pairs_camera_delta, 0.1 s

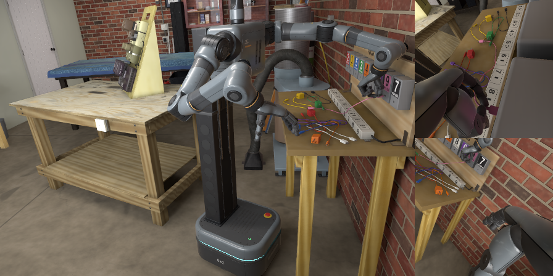R 220 -16 966, 19 85 49, 96 -26 7, 96, tips 17 -13 122, 29 106 123, 6 107 125, -18 107 121. L 746 -180 1334, 39 87 30, 54 5 -84, 0, tips 15 -39 107, 24 -49 109, 6 -45 63, -14 -43 57. Base. Camera 1438, -8 -92 -39

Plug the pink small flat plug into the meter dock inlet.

R: position x=+0 y=+0 z=+0 | L: position x=+4 y=-2 z=-1 rotation rx=+0.0 ry=+0.0 rz=-0.1 thumb thumb_x=+3 thumb_y=-5 thumb_z=-2 index index_x=+0 index_y=+6 index_z=-4 middle middle_x=+0 middle_y=+0 middle_z=+0 ring ring_x=+0 ring_y=+0 ring_z=+0 | base forward=+0 left=+0 turn_left=+0.0
